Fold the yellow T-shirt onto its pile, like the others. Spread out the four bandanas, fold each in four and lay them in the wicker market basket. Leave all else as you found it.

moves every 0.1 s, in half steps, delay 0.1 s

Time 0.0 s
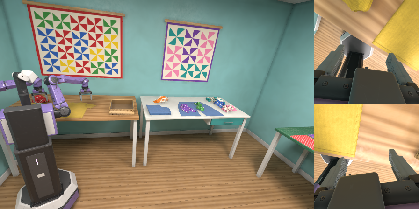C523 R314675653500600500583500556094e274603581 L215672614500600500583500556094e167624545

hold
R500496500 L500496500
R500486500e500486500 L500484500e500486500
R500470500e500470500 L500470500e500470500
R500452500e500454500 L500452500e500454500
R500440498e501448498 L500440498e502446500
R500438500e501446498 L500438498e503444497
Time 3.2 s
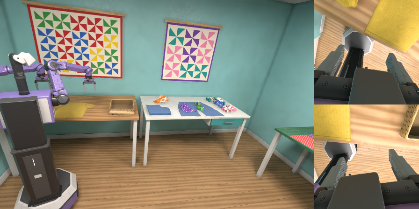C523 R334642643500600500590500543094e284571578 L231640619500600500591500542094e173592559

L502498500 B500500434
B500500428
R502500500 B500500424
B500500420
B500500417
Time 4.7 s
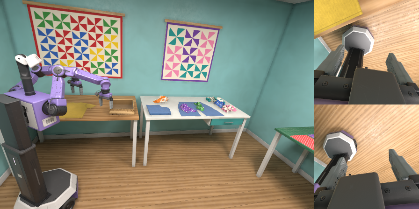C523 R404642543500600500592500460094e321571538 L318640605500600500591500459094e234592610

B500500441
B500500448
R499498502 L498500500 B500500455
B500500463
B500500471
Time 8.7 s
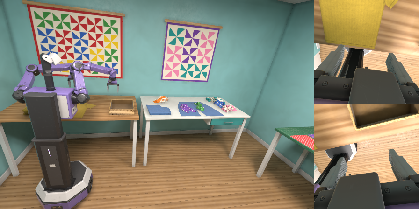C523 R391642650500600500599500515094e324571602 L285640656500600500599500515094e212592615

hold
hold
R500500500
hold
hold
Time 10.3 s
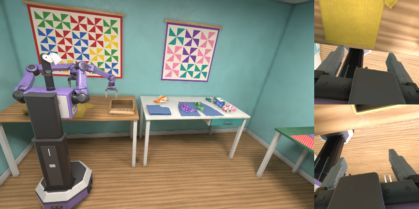C523 R386662644505594466597503523094e334571607 L285640656500600500599500515094e213592615

R463584491465464484500e560510526
R456582505473456482500e564512525
R446578522485448483500e568514526
R432572540498440486500e574518524
R411566556509434494500e580524523
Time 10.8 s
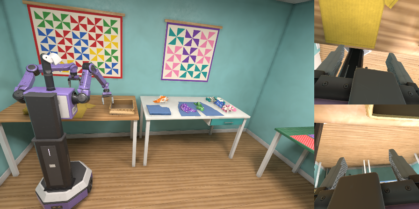C523 R376680646531584455584498554094e348574613 L285640656500600500599500515094e213592615

R388558563516430506500e586532523
R369544562519430518500e595542523
R357526555518430529500e605552523
R358506550519436534500e611566521
R365486555524452537500e608578520
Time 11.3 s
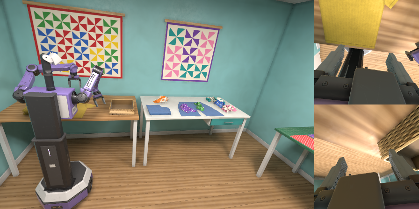C523 R351689658538591482550496587094e364581618 L285640656500600500599500515094e213592615

R378470572537482538500e594584521
R391462592549522537500e570580524
R408464602551554539500e542566527
R422470598545572538500e520550528
R436476589537576538500e504538526
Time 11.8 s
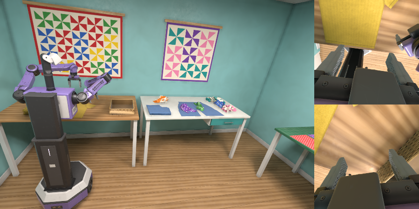C523 R326683675514598512556482581094e381597623 L285640656500600500599500515094e213592615

R443482576530574536500e498530523
R453486566523568535500e495526522
R458488556519558532500e495522520
R464490546513550528500e494518516
R472494536508540525500e493516514
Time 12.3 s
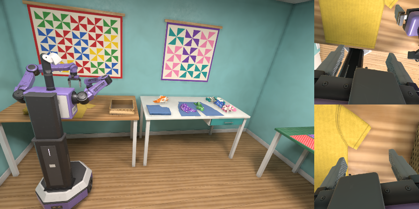C523 R314678691499596529592490538094e381604628 L285640656500600500599500515094e213591615

R478494528507532519500e494512510
R484496518503522514500
R490498511504512507500
R497500503501504504500
hold
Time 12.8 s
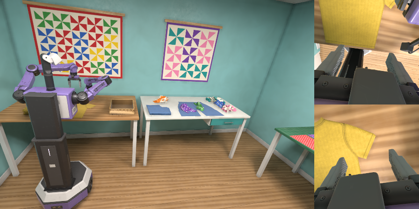C523 R310677696494594534598500519094e380606631 L285640656500600500599500515094e213592615

hold
R500500500
hold
R498502500 L501504498
R498506500 L506512490
R499510502500500500492 L510524481498500500492
R500516506 L515536471498498500500
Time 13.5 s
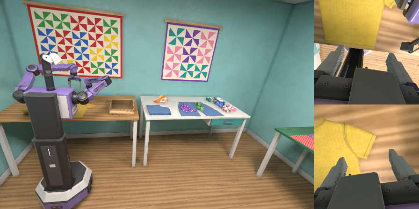C523 R310678696493594533598500519094e380606631 L286640656500600500599500515094e213592615

R498522509500500500492 L521550462498498499492
R499530511 L527566452498498499500
R497534511502500500492 L532578447496498499492
R497538513 L531584445496498499500
R497540513500500500492e492520517 L532588447496496499492
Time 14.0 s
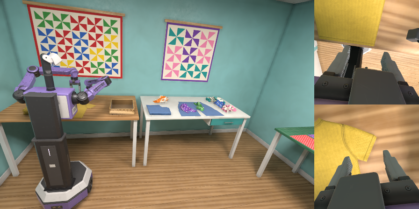C523 R309683698494594533598500519070e378608633 L290652647500600498599500516070e212596618

R497542513e492522517 L529590451496496499500
R497542511500500500494e490522517 L527592454496496499494
R495542512 L528594456498498499500
R497542511500500500494 L527592458502500500494
R497540511 L528594462
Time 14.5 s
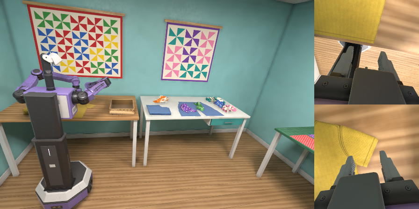C523 R309692701494594533598500519056e376612636 L297672637500600495598500519056e215604623

R497540511500500500494 L526594464504500501494
R497542511 L525598467504500499500
R499546511502500500494 L520600472504500499494
R498548509e491526513 L514602480504500499500
R496550509 L509598485504500501500
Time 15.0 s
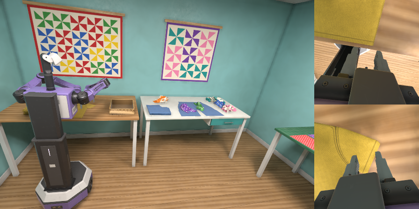C523 R308703704494594533598500519038e372616640 L303696628500600498598500519038e224616628

R496548509 L504588493
R498544509 L503572497
R500536506 L500556500
R499526502 L500538500
L500520498
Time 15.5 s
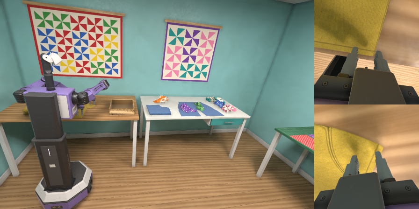C523 R308712706494594534598499519038e370621642 L304712627499600500598501519038e228623630

R500504500
hold
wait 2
R500500500
R500502500 L500502500
R500504502 L500504500
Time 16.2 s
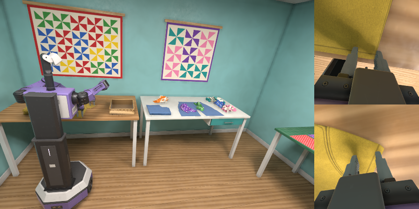C523 R308714706494594534598500519038e369621642 L304715627500600500598500519038e228625630

R500506502 L500506500
R499508502 L500506500
R499508502 L500506500
R499506502 L500506500
R500506502 L498506500
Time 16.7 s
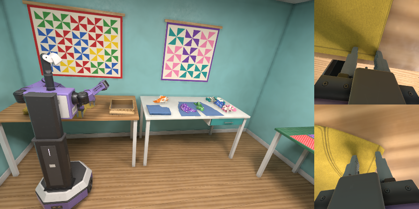C523 R308715706494594534598499519038e368622643 L304716627500600500598500519038e228625630

R499506502 L498506500
R499506502 L500506500
R499506502 L500506500
L500506500
hold
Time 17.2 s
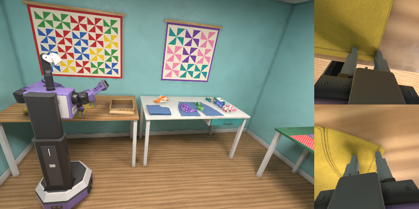C523 R307716707494594534598499519038e368623643 L304717627500600500598500519038e229626630

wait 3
R500506500498500500492 L498504500500500498492
R498506500 L496506499
R494506500500500500490 L496506499500500500496
R492506500 L494504500500500500500
R492508500500500500495 L494506500500500500495
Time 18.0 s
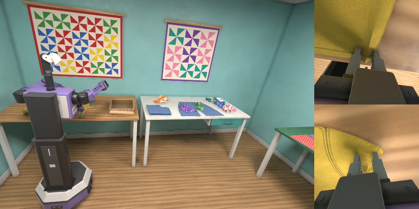C523 R307716707494594534598499519026e368623643 L303717627500600500598500519026e228626630

R494508500 L491506498
R494506500498500500495 L491506498500500500495
R491506498 L489504499
R491508498500500502495 L492506500500500500495
R491508498 L492506500
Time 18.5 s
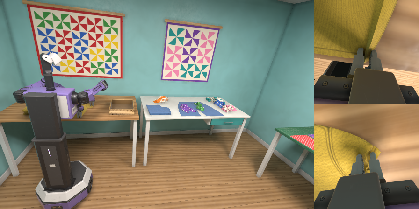C523 R306716707494594534598499519016e366623644 L302717626500600500598500519016e227626630

R491508498500500500494 L492506500500500500494
R489508499498500500494 L487506499500500500494
R489508499 L487506499
hold
hold
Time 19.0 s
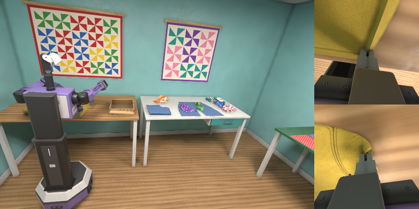C523 R304716706494594534598500519003e365622644 L301717626500600500598500519004e225625630

L496506501498500500490
hold
hold
hold
R498500500500500500500 L498502500
R498492499500500498500 L498500500501500496500
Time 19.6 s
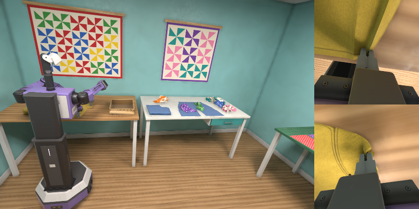C523 R304716706494594534598500519003e365622644 L300717626500600500598500519003e225625630

R494478500501502496500 L496496501502500493500
R491466498503502495500 L496490499501498489500
R487452497504502493500 L494484500503498487500
R483446496504504493500 L493480498502498483500
R476444496504504493500e479470497 L491480498501500481500
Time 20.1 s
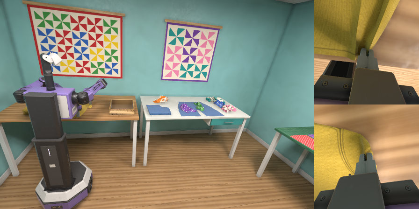C523 R302710706497593536598496518003e364619644 L299715626507600501598493519003e221625630

R467448494504504493500e475472498 L489480499501500481500
R461452493504502493500e467474500 L487482497502500483500
R457456492504504491500e459474500 L487484497502500483500
R452462491504504491500 L484486496500500484500
R450468488504504491500 L483488496499500482500
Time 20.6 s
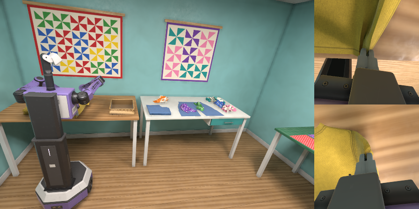C523 R294699704504592538598490515003e357612643 L297711626520598502596480519003e210624629

R446472489504504493500 L481490497500500484500
R446474489504504493500 L481490497502500483500
R443480488504502493500 L483492496502500483500
R446484489504502493500e442496500 L482492494502498483500
R452490490505502495500e451500500 L484496496501498487500
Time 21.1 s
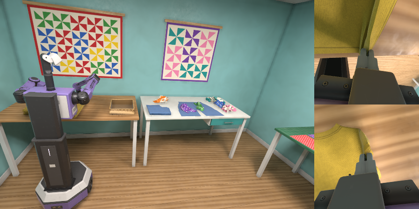C523 R281693702511590542598482512003e342607643 L292709625534594503592466519003e196627626

R461494493503502495500e461502500 L487496497499500490500
R478496495e475502500
R491498498
hold
hold
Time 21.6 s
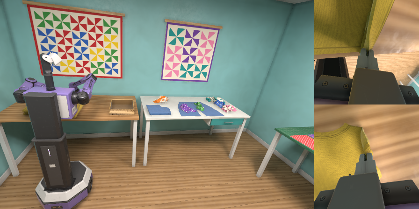C523 R276692701514589543597480510003e337608643 L291708624538592503591462519003e191628625

hold
hold
hold
R489500499502502500500 L498500499501500498500
R479502497501502498500 L493500498502498493500
R463502493503502495500 L487500497501498489500
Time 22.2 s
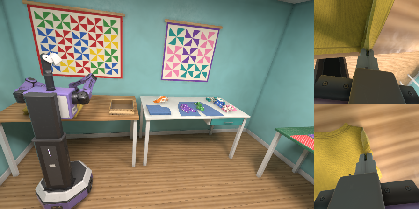C523 R275692701514589543598480510003e337608643 L291708624538592503590462519003e191628625

R450506490504502493500 L483500496500498485500
R443508488506504492500 L480502495502500485500
R443512488506504492500e434522494 L482502494502500483500
R444514490507504494500 L483502496502500483500
R446518489506504492500 L484504496501500481500
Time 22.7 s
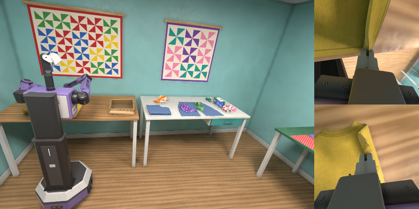C523 R264693699520587545597475507003e324610642 L287708624548587505585452519003e183630621

R450526490506504492500 L484508496501500481500
R452534490504504493500 L484510496502498483500
R459540492504504493500 L485514498502498483500
R463544493504504493500 L489514497502498483500
R472548495506504492500e457562492 L491518498501500481500
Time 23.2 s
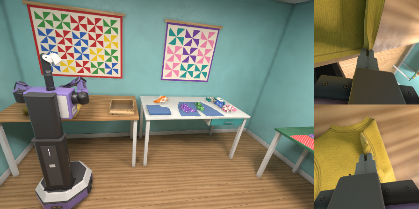C523 R253701696527584548595468502003e307620639 L283711623560579507577440519003e172637613

R474552496506504492500e467572494 L493518498501500481500
R483550496505504495500e477572500 L494518500502498483500
R489544497505504495500e483562496 L496516499500498485500
R496532499e487546499 L498512499501498489500
R498524499503502497500e489534497 L500508498500500492500
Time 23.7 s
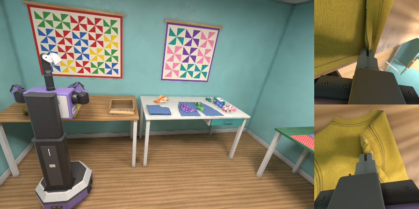C523 R249712696533580550593464498003e302634638 L282715622569572508569431519003e167643608

R498514500501500498500e493522498 L500504500
hold
hold
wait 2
L498500499
L493498498
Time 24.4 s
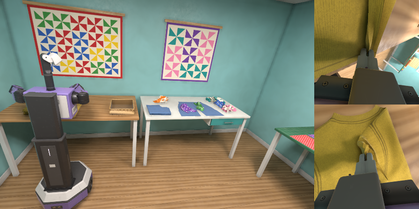C523 R249713696534580550593463497003e301637637 L282715622571570508568429519003e166644607

L489496499
R500498500500500500506 L489496499500500500510
R498496500 L489494499500500500506
R496496499500500500510 L489496497500500502503
R493494498 L489494497
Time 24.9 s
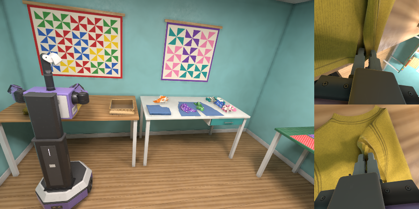C523 R249713696534580550593463497016e301637637 L279714622571570508568429519013e164642605

R491494498 L491494496
Re498504500 L494496500
hold
hold
L500500500
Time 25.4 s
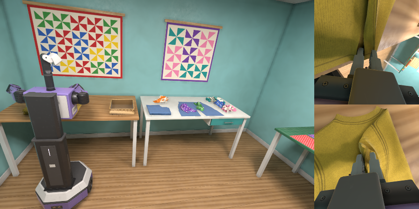C523 R248712695533580550593463497016e301637637 L278713622570570508568429519016e164641604

hold
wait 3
R495496497 L493496498
R490490492500500500505 L484492496500500498504
R482482488 L474486494
R480476485500500500503e495498495 L465482492498500500504
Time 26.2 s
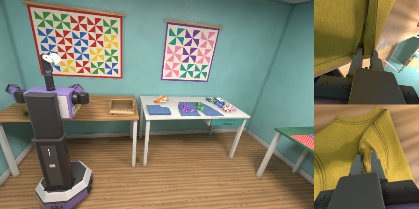C523 R247711695534580550593463497021e300637636 L276712621571570508568429519020e163640603

R483468482497498505500e510486506 L456476490498500507500e482476480
R491460482494496510504 L448472490498500515504
R497454480489494515500 L446468491497502521500
R500450477486492520504 L447468495496502526504
R502448475485490520500 L464478497495502522500
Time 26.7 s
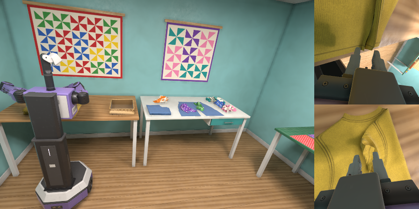C523 R244703691527584548595468501032e303632638 L266707620565576507574436520032e157632594

R506448476485490520500e565456527
R504462484489492513500 L496498501499502504500
hold
hold
hold
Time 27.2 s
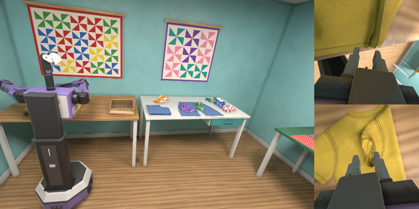C523 R245695687515590542597479509032e314623643 L263705620559581505579441520032e157628593

hold
R507500502500500502504 L509500502499500504504
R515502509 L519500501500500508500
R524504514499498504495 L530500505500500515497
R532506521497498505485 L541500506501500520485
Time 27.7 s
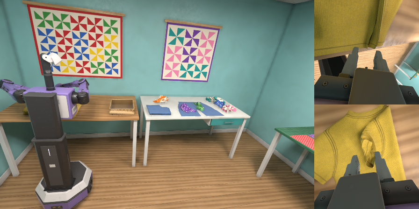C523 R245695688514590542598480509036e315623643 L264705620556582505580444520036e158627595

R540512527497498505500 L554500509501502527500
R547518531498498507490e552510518 L563502511500502533490
R553528532496496507500e560514518 L567502512500502539500
R557534531496496509497e567520518 L565504512500502541496
R558540526496494509500e564518515 L563510511501502535500
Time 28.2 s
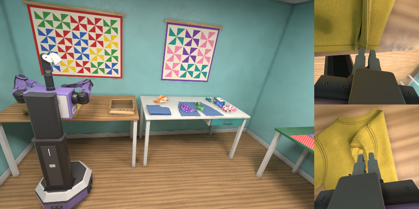C523 R255699694509591540598485512005e325624646 L276705622536593504591464519004e178619615

R555544523498496509494e565524512 L556522509499500527495
R542554518498496509500 L541538506499500519500
R524560513498498507500 L526548504497500513500
R503554505499498504500 L504546501
R488538503 L489534497
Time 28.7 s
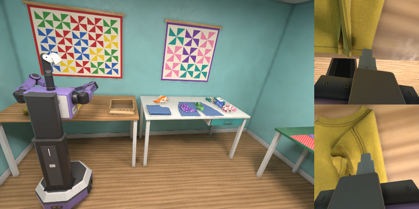C523 R265710698502592538599492515000e337630649 L286712624518598503597482519000e202617626

R485520500 L486518495
R489508499
hold
L500500500500500502500
hold
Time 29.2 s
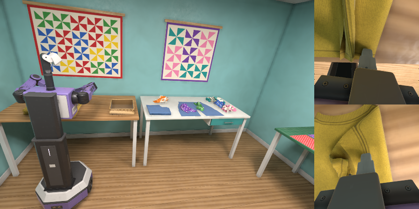C523 R263714698501592539599492515000e335633649 L285715623518598503597482519000e203619627

hold
R492500500 L494500500
R483500498 L487502499
R473500499 L477502498
R464500497e468510496 L470502495
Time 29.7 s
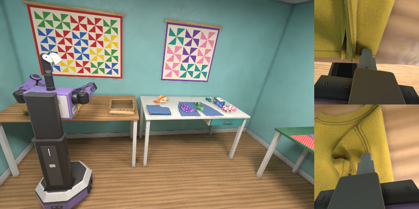C523 R261714698502592539599492515000e334633649 L283716623517599503597483519000e202619627

R458500496e464516495 L467502492
R455500495502498500500 L467502492
R456498497 L467500494
R458500496 L469500493
R458500496502500501500 L472500495
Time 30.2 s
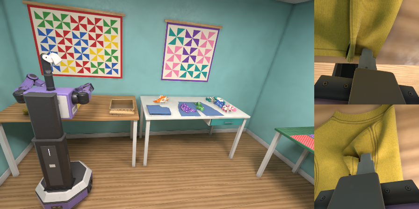C523 R252714698502592539598492516000e326635648 L276716622517598503597483519000e196618624

R458500496 L474500494
R456498497504500501500 L476500496
R458498496 L478500495
R457498494504500501500e461514485 L476500496
R457498494e465516484 L474498494
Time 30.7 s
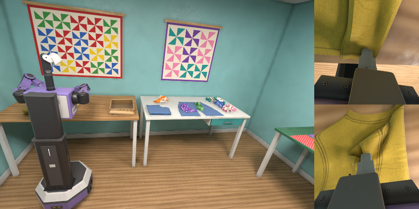C523 R242714697501591541598491515000e315637644 L270716621517598503597483519000e190616622

R463494493503498505500 L470494497501500504500
R473486492502496508500 L468488498500500506500
R483472492500496508500 L471478499498500509500
R492464492500496508500 L476472502498500509500
R496460491500498506500 L481468505
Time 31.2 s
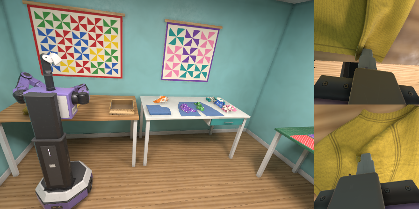C523 R236711695497591542598495517000e312637643 L264713620514599503597486519000e186614619

R499460490500498506500 L485468506500500506500
R499464488 L487470507500500506500
R500468492499498504500e516484506 L491474506
R500476494e514494505 L493480506499500504500
R501482496e513494503 L495486503499500502500
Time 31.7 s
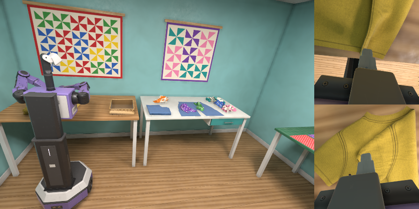C523 R235703693492591542598500519000e317632645 L261706622509600502598490519000e184608615

hold
R500496498
hold
hold
R506496499498500500500 L488496501
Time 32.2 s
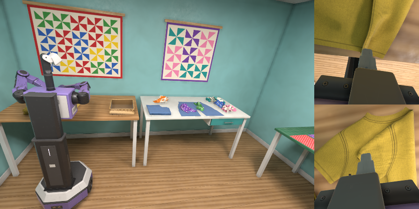C523 R236701693492591542598500519000e317631645 L261705622509600502598491519000e184608614

R512492499496500501510 L474490504499500502510
R521484495494500500507 L455482509499500504507
R527480491493500498500 L439476513500500506506
R537476482491500498505 L422468520500500506500
R543472475489500499509 L407462524498500509505
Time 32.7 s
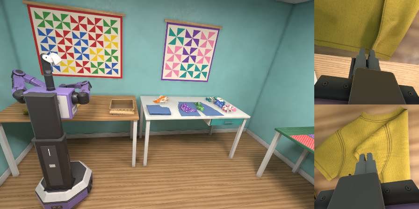C523 R240698691493592538598500519006e322628646 L250702624506600501598494519008e176605607

R549470467489500497500e554476509 L400458529498500509500
R550470461487500497504 L399458534498500509504
R548474455487500497500 L400458538500500508500
R547474449487500497504 L401456542502500508503
R549474442486500495500 L402454544503500505500
